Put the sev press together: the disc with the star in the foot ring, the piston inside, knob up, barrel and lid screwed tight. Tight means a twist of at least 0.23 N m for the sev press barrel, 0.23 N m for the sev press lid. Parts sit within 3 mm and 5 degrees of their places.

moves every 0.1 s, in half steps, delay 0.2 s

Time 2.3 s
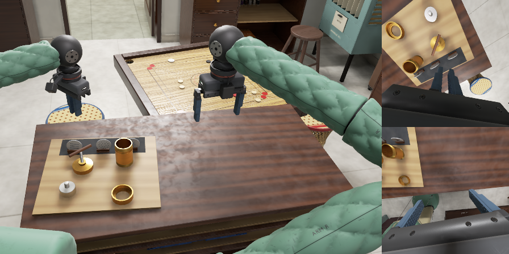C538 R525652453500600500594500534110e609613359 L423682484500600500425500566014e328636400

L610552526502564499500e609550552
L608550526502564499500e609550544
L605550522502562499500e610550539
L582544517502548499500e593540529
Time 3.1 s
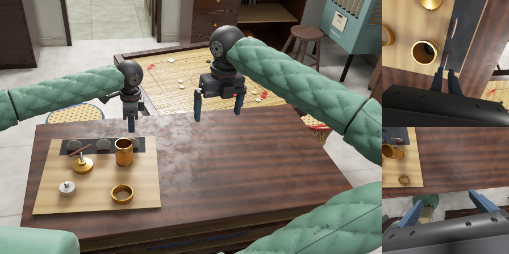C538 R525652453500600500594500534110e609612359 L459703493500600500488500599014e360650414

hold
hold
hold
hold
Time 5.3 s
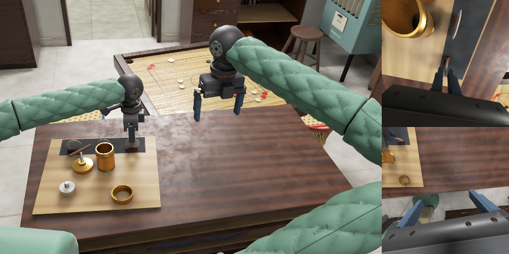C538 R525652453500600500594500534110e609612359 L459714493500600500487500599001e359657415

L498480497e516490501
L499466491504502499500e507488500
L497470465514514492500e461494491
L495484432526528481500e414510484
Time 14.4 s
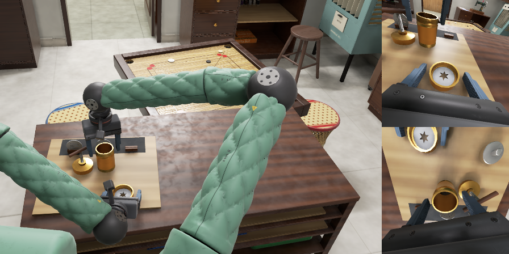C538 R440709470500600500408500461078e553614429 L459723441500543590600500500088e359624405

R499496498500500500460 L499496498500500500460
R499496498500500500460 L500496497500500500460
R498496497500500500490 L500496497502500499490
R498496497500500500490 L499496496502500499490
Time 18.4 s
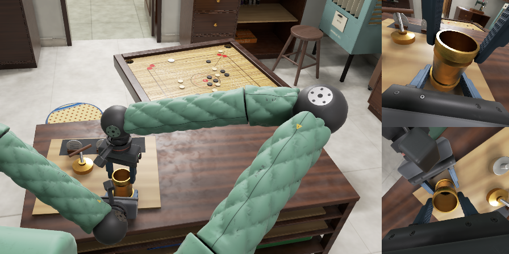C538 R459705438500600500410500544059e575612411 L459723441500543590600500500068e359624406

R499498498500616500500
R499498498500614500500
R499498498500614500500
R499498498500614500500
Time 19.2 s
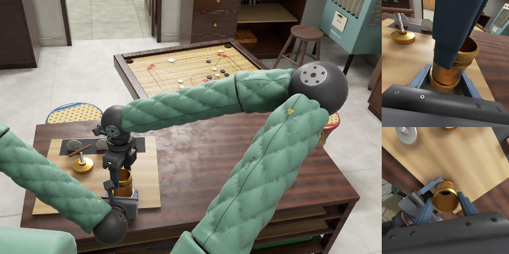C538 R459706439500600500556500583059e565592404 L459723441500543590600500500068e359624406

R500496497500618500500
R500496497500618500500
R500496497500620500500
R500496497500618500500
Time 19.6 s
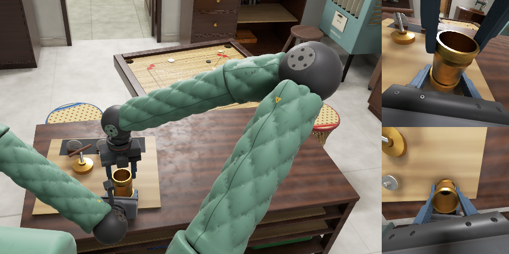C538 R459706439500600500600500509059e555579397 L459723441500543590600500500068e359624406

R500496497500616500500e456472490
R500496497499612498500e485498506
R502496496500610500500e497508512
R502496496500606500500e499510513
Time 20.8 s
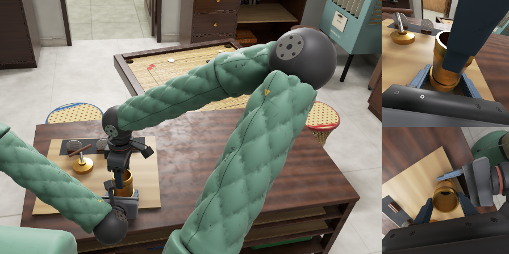C538 R459706439500600500487500401059e552576395 L459723441500543590600500500068e359624406

R500498497500498500500e509520519
R498496497500494500500e522534526
R498496497500474500500e539554536
R499498498500452500500
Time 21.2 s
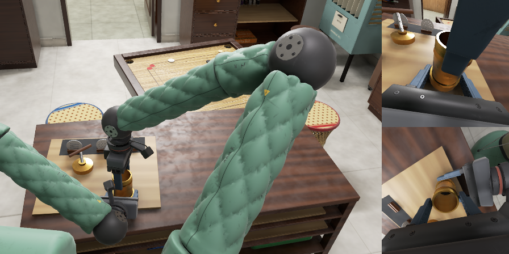C538 R459706438500600500488500401070e555578396 L459723441500543590600500500068e359624406

R499498498500422500500
R498496497499396498500
R498496497499384498500
R499498498500384500500e539570536
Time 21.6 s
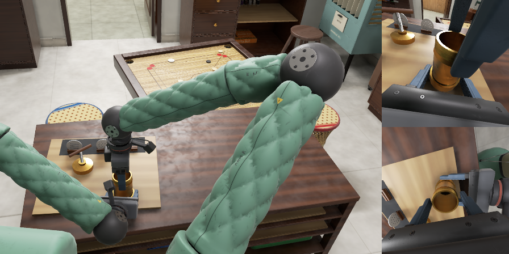C538 R459706439500600500532500405070e563589402 L459723441500543590600500500068e359624406

R499498498500386500500
R500498497500388500500
R498496497500384500500
R498498497500386500500e522552526
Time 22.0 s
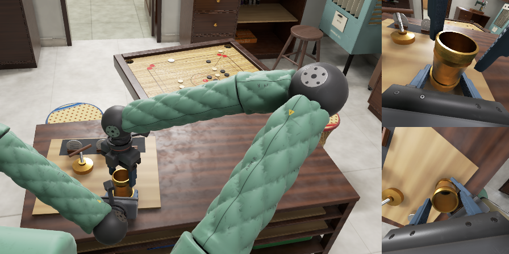C538 R459706439500600500592500462070e571601407 L459723441500543590600500500068e359624406

R498498497500388500500e511536519
R500498497500396500500
R498496497500396500500
R499498498500394500500
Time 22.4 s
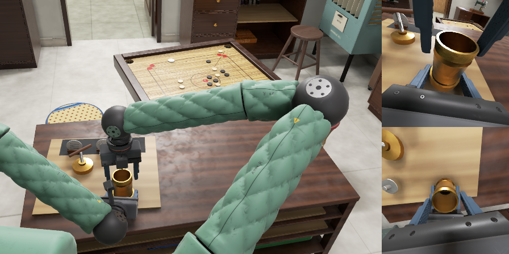C538 R459706439500600500590500543070e574608410 L459723441500543590600500500068e359624406

R499496498500388500500e511540519
R498496497500388500500
R499498498502388499500
R498498497502384499500e507536517
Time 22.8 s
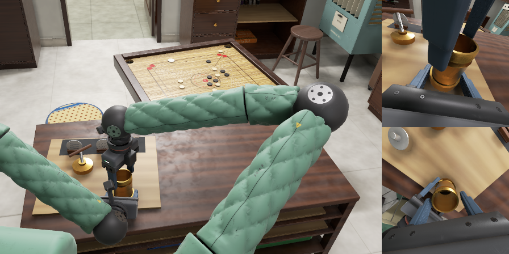C538 R459706439500600499531501595070e577615412 L459723441500543590600500500068e359624406

R498496497500386500500
R499498498500384500500
R499496498500386500500e509530513
R499498496500398500500
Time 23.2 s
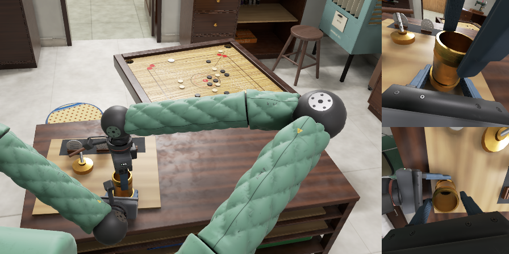C538 R459706439500600500449500586070e578620414 L459723441500543590600500500068e359624405

R498498497500420500500
R498496497500448500500
R499496498
hold
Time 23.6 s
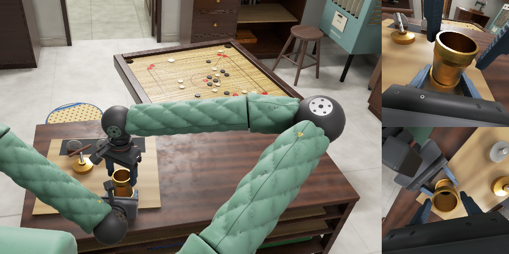C538 R459706439500600499406500534070e579624416 L459723441500543590600500500068e359624406

hold
R498496497500504500460
R498496497500510500460
R499496498502526499460e499506506
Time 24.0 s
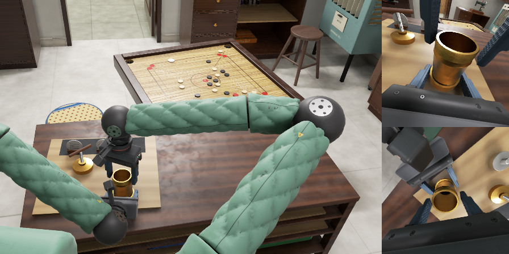C538 R459706439500600499405500531070e579624416 L459723441500543590600500500068e359624406

R499496498502548499460
R499496498500576500490
R498496497500598500490e493486498
R498496497500608500490
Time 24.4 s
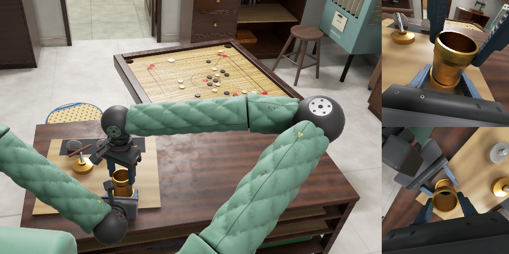C538 R459706439500600500417500555058e579622415 L459723441500543590600500500068e359624406

R499498498500610500500
R499498498500614500500e490480497
R499496498502614499500
R500496497500616500500e486476495
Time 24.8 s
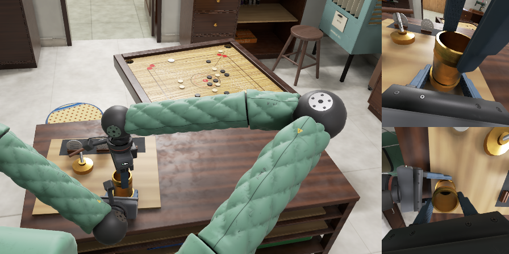C538 R459706439500600500482500598058e577617413 L459723441500543590600500500068e359624406

R498496497500614500500
R499496496500614500500e484474495
R498496497500612500500
R499498498500614500500e481472494
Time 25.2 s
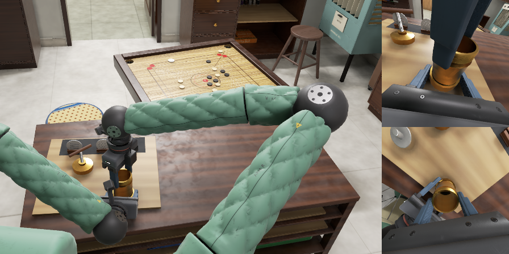C538 R459706439500600500563500578058e575610411 L459723441500543590600500500068e359624406

R498496497500614500500
R498498497500616500500
R498498497498614501500e474464492
R499498498498614501500
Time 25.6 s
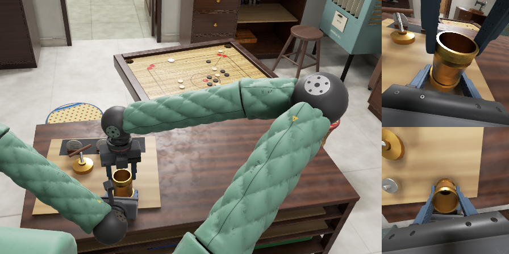C538 R459706439500600500600500504058e570601407 L459723441500543590600500500068e359624406

R500496497500616500500
R499496498500618500500e459452485
R498498497500620500500
R499498498502612499500e461460487
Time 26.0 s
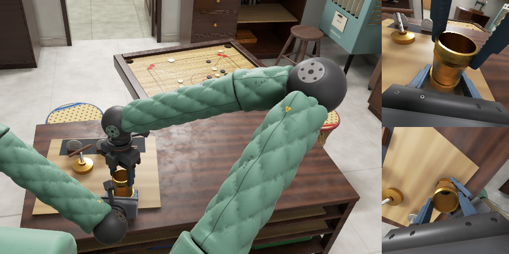C538 R459706439500600500568500426058e563590403 L459723441500543591600500500068e359624406

R500496497502592499500e484492502
R500496497500566500500
R500496497500534500500
hold
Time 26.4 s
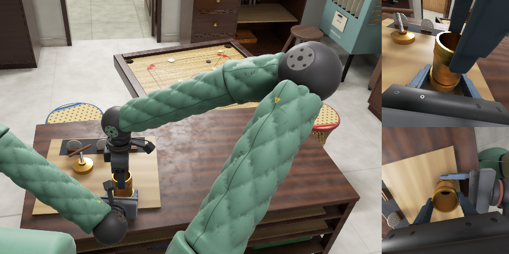C538 R459706439500600500500500400058e559584399 L459723441501543590600500499068e359624406

R498496497
hold
hold
R499496498500496500512
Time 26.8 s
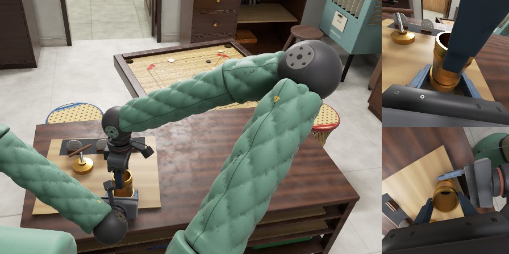C538 R459706439500600500490500400058e558583399 L459723441500543590600500500068e359624406

R499496498499488498500
R498496497499468498500
R498496497502444499500e524540527
R500498497500416500500
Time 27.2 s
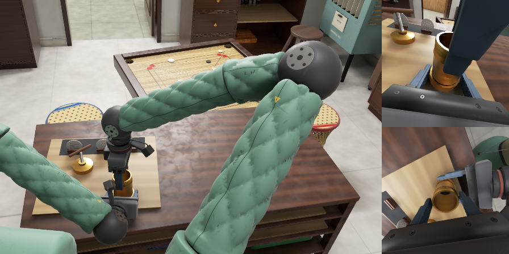C538 R459706439500600499502499400070e559585400 L459723441500543591600500500068e359624406

R500498497500394500500
R499498498500386500500
R498498497500382500500
R498496497500386500500e528558529
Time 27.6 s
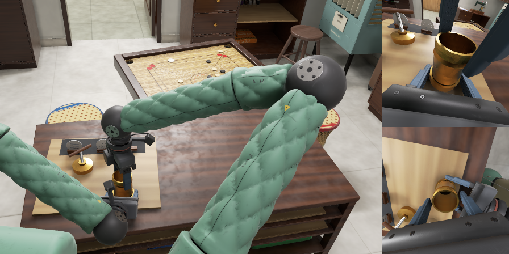C538 R459706439500600500568500427070e567596405 L459723441500543590600500500068e359624406

R498496497500386500500
R500498497500388500500
R499498498500386500500e518548521
R499498498500388500500
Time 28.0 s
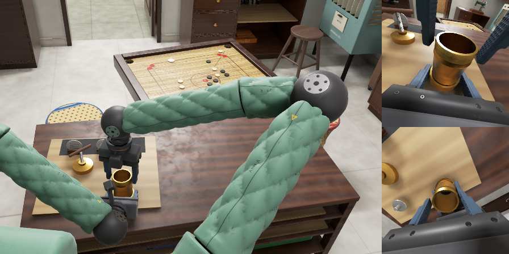C538 R459706439500600500600500504070e573606409 L459723441500543590600500500068e359624406

R498498497500384500500
R498496497500384500500e511540519
R498496497500388500500
R500498497500386500500
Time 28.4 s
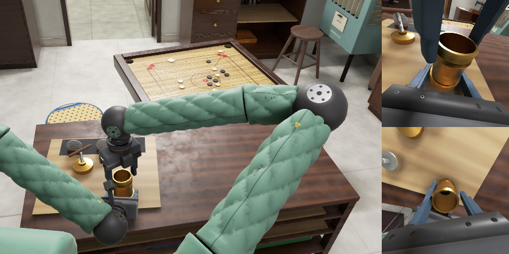C538 R459706439500600500563500577070e576614412 L459723441500543590600500500068e359624405

R500498497500386500500e509536516
R499496498500386500500
R499496498500390500500e508532514
R498498497502388499500
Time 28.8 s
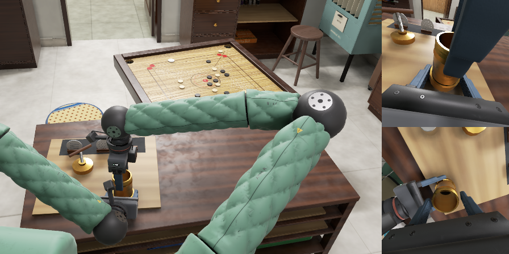C538 R459706439500600499484501599070e578620414 L459723441500543590600500500068e359624406

R498498497501392502500
R498498497500394500500e508530511
R500496497500408500500
R500496497500424500500
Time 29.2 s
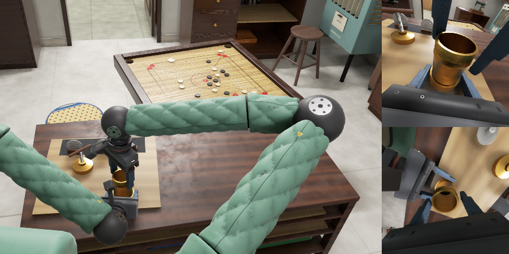C538 R459706439500600500417500556070e580625416 L459723441500543590600500500068e359624406

R498496497500456500500
hold
hold
hold
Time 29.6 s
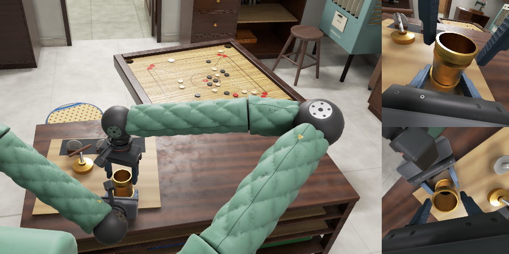C538 R459706439500600499403500524070e580626417 L459723441500543590600500500068e359624406

R499496498500504500460
R499496498500510500460
R499498498500526500460e501506504
R500498497502548499460
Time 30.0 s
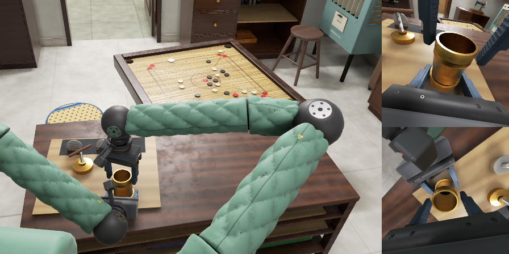C538 R459706439500600499404500527064e580626416 L459723441500543590600500500068e359624406

R498498497502576499490
R498498497500598500490e494490499
R498498497500606500490
R499498498500608500500e493484498
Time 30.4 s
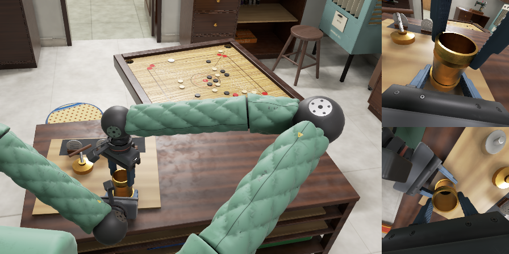C538 R459706439500600500430500572059e579624416 L459723441500543591600500500068e359624406

R499498498500612500500
R499498498500614500500e492482496
R498498497500616500500
R498498497500616500500e490480497
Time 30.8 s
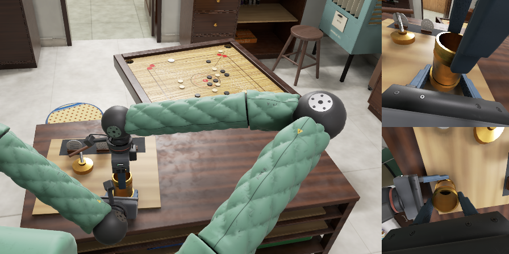C538 R459706439500600500505500600059e578618414 L459723441500543590600500500068e359624406

R499498498500612500500
R499498498500612500500e488476497
R498498497500616500500
R499498498500614500500e484472495
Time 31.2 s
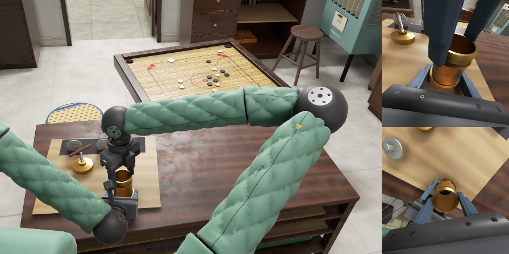C538 R459706439500600500579500561059e575612412 L459723441500543590600500500068e359624406

R499498498500614500500
R499498498500614500500e480470493
R499498498500614500500
R499498498500612500500
